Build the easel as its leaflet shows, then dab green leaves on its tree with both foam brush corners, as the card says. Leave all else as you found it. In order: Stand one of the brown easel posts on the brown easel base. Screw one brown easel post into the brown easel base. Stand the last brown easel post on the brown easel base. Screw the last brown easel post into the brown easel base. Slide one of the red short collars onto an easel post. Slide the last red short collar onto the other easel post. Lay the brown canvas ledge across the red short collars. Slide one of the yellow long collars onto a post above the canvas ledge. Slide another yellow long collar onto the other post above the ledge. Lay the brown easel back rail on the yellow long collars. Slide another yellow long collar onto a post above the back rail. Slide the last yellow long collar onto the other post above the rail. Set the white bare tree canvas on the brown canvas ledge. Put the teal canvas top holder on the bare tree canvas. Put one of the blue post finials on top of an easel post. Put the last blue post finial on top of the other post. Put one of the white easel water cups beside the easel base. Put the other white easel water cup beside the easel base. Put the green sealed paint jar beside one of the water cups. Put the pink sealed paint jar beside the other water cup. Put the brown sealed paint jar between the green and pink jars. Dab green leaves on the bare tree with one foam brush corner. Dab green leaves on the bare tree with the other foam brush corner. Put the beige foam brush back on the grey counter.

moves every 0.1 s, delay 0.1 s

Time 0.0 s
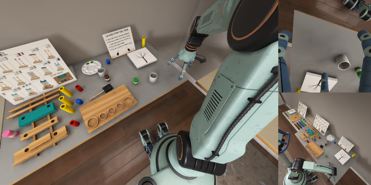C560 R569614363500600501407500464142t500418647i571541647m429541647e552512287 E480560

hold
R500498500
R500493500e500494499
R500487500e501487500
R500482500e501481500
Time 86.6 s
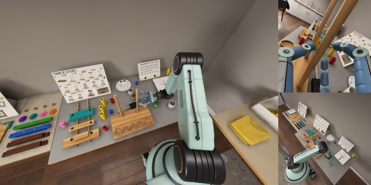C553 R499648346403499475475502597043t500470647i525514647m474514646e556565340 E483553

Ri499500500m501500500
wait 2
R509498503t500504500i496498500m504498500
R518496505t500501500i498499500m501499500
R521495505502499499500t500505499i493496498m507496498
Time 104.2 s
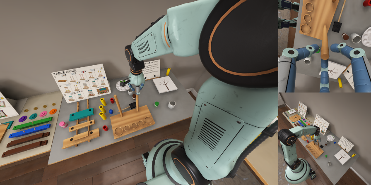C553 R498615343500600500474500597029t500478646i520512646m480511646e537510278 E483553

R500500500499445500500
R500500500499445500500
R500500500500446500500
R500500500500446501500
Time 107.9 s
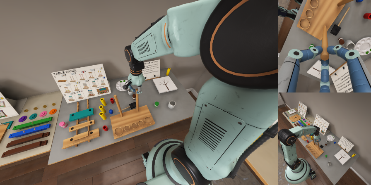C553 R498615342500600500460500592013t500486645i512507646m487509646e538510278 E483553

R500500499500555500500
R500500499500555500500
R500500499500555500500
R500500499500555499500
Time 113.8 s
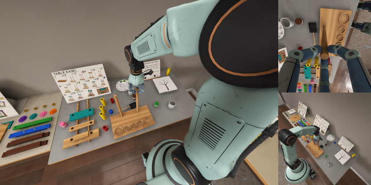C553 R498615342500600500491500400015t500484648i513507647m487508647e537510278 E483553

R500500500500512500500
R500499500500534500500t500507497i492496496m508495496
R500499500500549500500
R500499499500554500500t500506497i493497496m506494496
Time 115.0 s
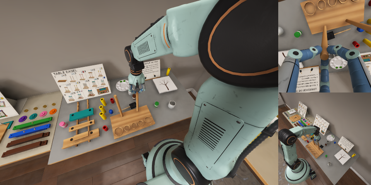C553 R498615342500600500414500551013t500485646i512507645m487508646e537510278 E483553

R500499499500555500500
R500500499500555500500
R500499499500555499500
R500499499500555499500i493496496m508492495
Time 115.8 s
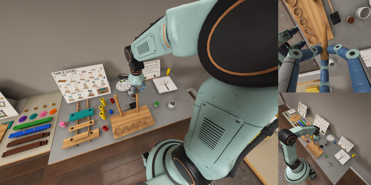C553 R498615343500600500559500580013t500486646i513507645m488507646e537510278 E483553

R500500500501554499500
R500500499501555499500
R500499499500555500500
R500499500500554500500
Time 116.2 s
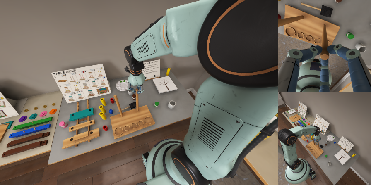C553 R498616343500600500600500510013t500486646i513507645m488507646e537510279 E483553

R500500500501554500500
R500500499501555499500
R500499499500542499500
R500500500500520500500
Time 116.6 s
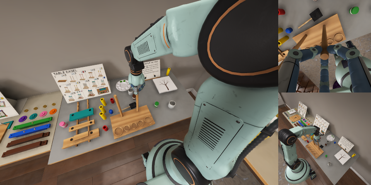C553 R498616342500600500576500435013t500485646i514506645m488506646e537510278 E483553

R500500500500505500500
hold
hold
Rt500503498i495499498m504496497
Rt500499500i500499500m501500500
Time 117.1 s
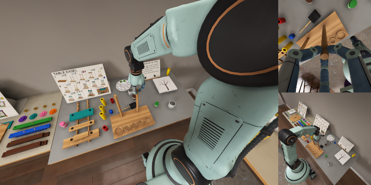C553 R498616342500600500569500428014t500484646i514506646m487507646e537510279 E483553

Rt500498500i502501500m498501500
Rt500496500i504502500m496502500
Rt500494500i505504500m494504500
Rm494504500
Ri503503501m496503501
hold
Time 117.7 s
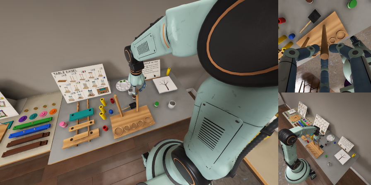C553 R498615342500600500569500428026t500478646i519509646m482510646e537510279 E483553

R500500500500488500500
R500500500500466501500
R500500500500450501500i500501500
R501500500500446500500
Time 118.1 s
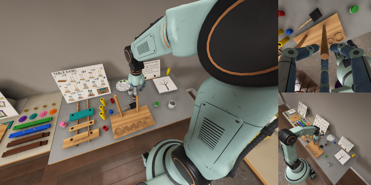C553 R498616342500600500584500447029t500477646i520511646m480511647e537510278 E483553

R501500500499446500500
R500500501499446500500
R500500501500445501500
R500500500500445501500
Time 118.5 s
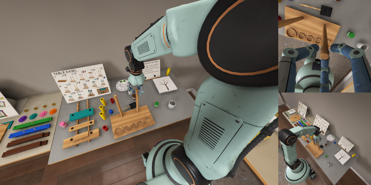C553 R498616343500600500596500526029t500477646i520512646m480512647e537510279 E483553

R500500500500446500500
R499500500499446500500
R499500500499445500500
R500500500500445500500
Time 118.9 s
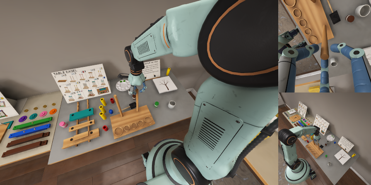C553 R498615343500600500545500589029t500477646i520512646m480512647e537510279 E483553

R500500500500445501500
R500500500499446501500
R500500500499446500500
R500500500500446500500
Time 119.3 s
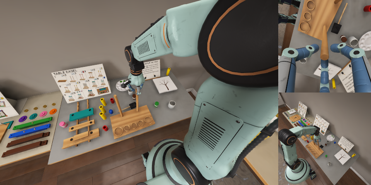C553 R498615343499600500474500596029t500477646i520512646m480512647e537510279 E483553

R500500500500446500500
R500500500500446500500
R500500500499445500500
R500500500499445500500
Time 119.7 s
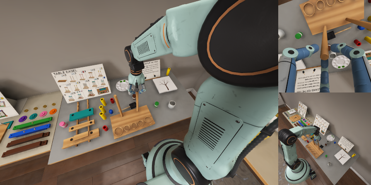C553 R498615343500600500407500537029t500477646i520512646m480512647e537510279 E483553

R500500500500445500500
R500500500500446501500
R500500500500445501500
R500500500500445500500
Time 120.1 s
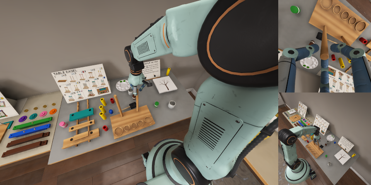C553 R498615343500600500410500455029t500477646i520512646m480512647e537510279 E483553

R500500500500445500500
R500500500499446500500
R500500500500458500500
R500500500500480500500
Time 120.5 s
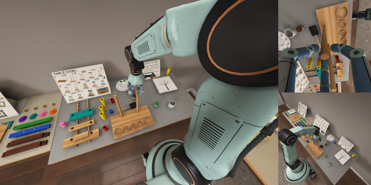C553 R498615343500600500473500404029t500477646i520512646m480512647e537510279 E483553

hold
hold
Rt500505501i495497500m505497500
Rt500511501i490494500m510494500
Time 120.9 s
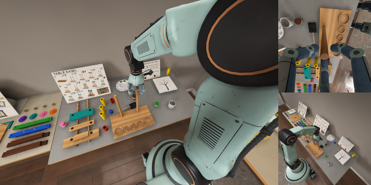C553 R498615343500600500491500400029t500477646i520512646m480512647e537510279 E483553

Rt500511500i490494500m510494500
Rt500504498i495497498m506497498
Rt500506495i492495494m509495494
Rt500511493i486492490m514492490
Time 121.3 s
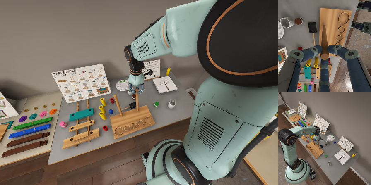C553 R498615343500600500491500400014t500485648i513508648m487508648e537510279 E483553

R500499500500504500500
R500499500500524500500i487493493
R500499500501544500500
R501499500501553500500m512492493
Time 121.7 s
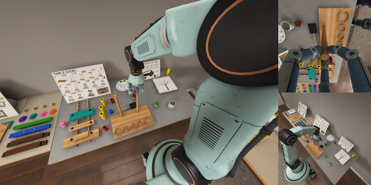C553 R498616343500600500475500403012t500485646i513507646m489507646e537510279 E483553

R501499500500555500500m511491493
R500499500500556499500
R500499500500556499500
R500499499500556500500
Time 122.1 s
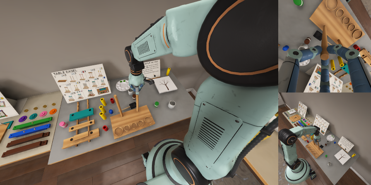C553 R498616343500600500412500453012t500485646i513507646m488507646e537510279 E483553

R501499499501556500500
R501499500501555500500
R500499499500555500500
R500499499500556500500
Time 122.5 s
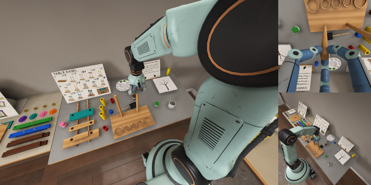C553 R498616343500600500406500535012t500485646i513507646m488507646e537510278 E483553

R500499499500556499500
R500499499500555500500
R500499499500555500500m511490492
R500499499500556500500
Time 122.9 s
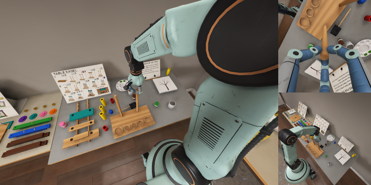C553 R498616343500600500465500594012t500485646i513507646m488508646e537510279 E483553

R500499499501555499500
R500499499501555499500
R500499500500552500500
R500499500500532500500
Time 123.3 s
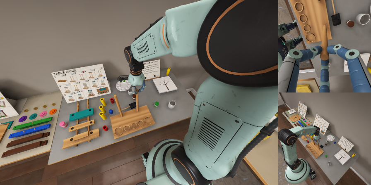C553 R498616343500600500547500588012t500486646i513507646m488507646e537510279 E483553

hold
hold
R500499499500500500500
hold
R500499500500501500500
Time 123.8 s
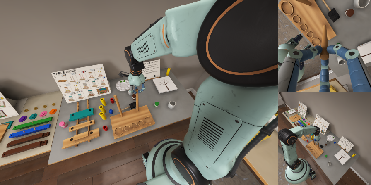C553 R498616343500600500570500571012t500486646i513507646m488507646e537510279 E483553

R500499500500509500500
R500499499500517500500
R500499499500520500500
R499499500500521500500
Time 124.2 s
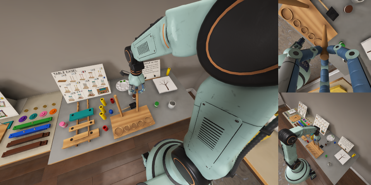C553 R498616342500600500581500558012t500486646i513507646m488507646e537510279 E483553

R499499500500521500500
R500499499501520500500t500509495i486494492m511489492
R500499499501520500500
R499499499500521500500
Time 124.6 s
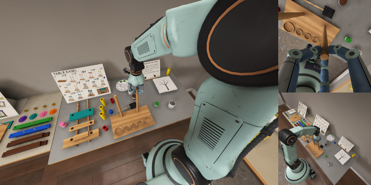C553 R498616342500600500595500530012t500485646i513507646m488507646e537510279 E483553

R499499500500521500500
R499499500500519500500
R500499499500512500500
hold
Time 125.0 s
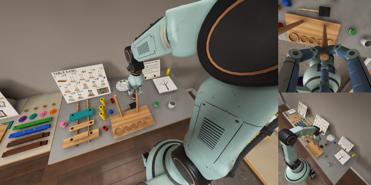C553 R498616343500600500600500501012t500486645i513506646m488507646e537510279 E483553

R499499500
Rt500509496i484496492
Rt500507497i488497494m508492495
Rt500502499i496499498m503497498
R500498500t500499500i501500500m499500500
Rt500497500i503501500m497501500
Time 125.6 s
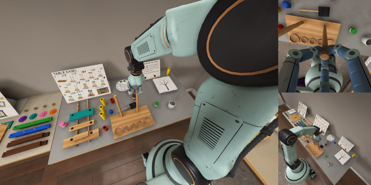C553 R498616343500600500600500500014t500485646i514506646m488508646e537510279 E483553

Rt500495500i504502500m496502500
Rt500493500i505504500m494503500
Rt500495501
hold
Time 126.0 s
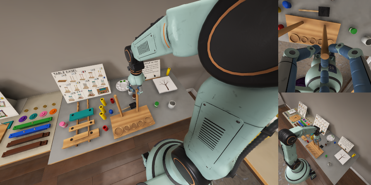C553 R498615343500600500600500499025t500479646i518509646m483510646e537510278 E483553

Ri501502501m498501501
hold
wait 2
Rt500512500i489494500m511494500
hold
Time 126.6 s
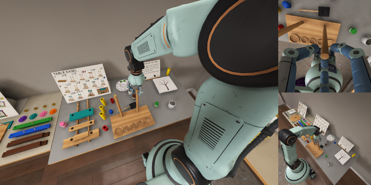C553 R498615343500600500600500499029t500478647i520511647m480511647e537510278 E483553

Rt500502499i496498498m504498498
Rt500505497i492495495m508495495
Rt500510494i486492491m513493492
Rt500512495i484491492m515491492
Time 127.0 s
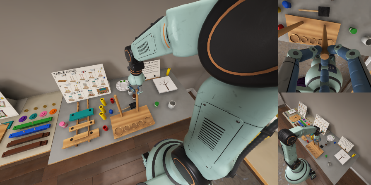C553 R498616343500600500600500499014t500485646i513507646m487507646e537510278 E483553

Ri485492492m514492492
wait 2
R499499500500509500500
R499499500500518500500
R500499500500521500500
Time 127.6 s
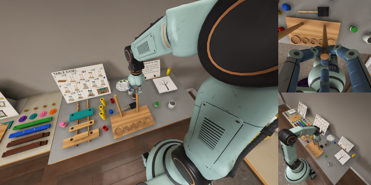C553 R498616343500600500599500490012t500486646i513507646m489508646e537510278 E483553

R500500500500521500500
R500500500500521499500
R500499500500520499500i483495491m511489492
R500499500500515500500
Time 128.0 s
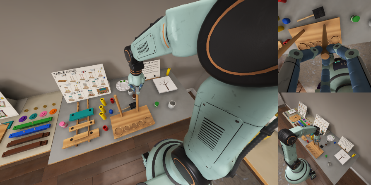C553 R498616343500600500591500460012t500486646i515505646m490509646e537510279 E483553

R500500500500510500500i481497491m510487493
R500500500500507500500t500509495i483498492m509487493
R500499500500507500500t500511495i481498491m510486492
R500499500500507500500m510485492
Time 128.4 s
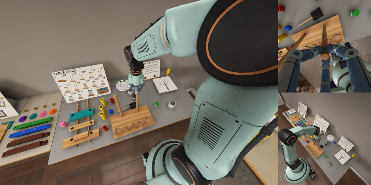C553 R498616343500600500585500447012t500486646i514504646m490510646e537510279 E483553

R500500500500507500500i481499492
R500500500500498500500i481499491
hold
hold
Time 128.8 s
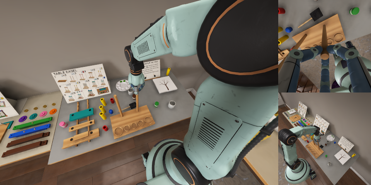C553 R498615343500600500583500444012t500486646i513507646m489508646e537510279 E483553

hold
hold
R500500500500507500500t500513493i481495489m513484489
R500500500500515500500t500515491i478493487m516483487
R500500500500517500500t500516491m517482486
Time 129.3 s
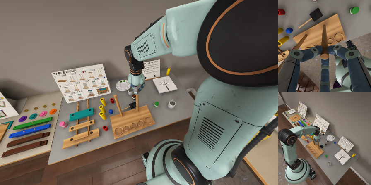C553 R498616343500600500579500439012t500486646i512507646m489508646e537510279 E483553

R500500500500516500500i477493487
R500500500500510500500
hold
hold
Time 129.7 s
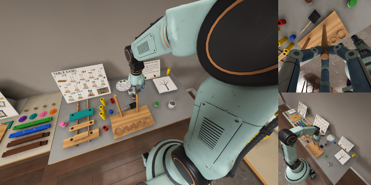C553 R498616343500600500566500425011t500486646i512507646m489508646e537510279 E483553

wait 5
Rt500509496i487496494m510491494
R500499500t500501500i499500500m501499500
Rt500498500i501501500m498501500
Rt500496500i503502500m496501500
Rt500493499i506504499m493503499
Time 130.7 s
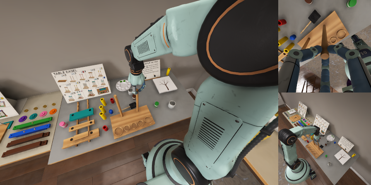C553 R498615343500600500566500425016t500484646i514508647m487509646e537510279 E483553

Rt500493500i506504500m493503500
Rm495502500
hold
hold
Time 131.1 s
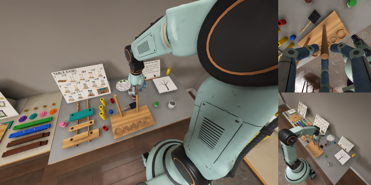C553 R498615343500600500566500425030t500477646i520512646m480512646e537510279 E483553

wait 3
R499492504t500491500i508505500m492504500
R497483508
R496477511
R496476513
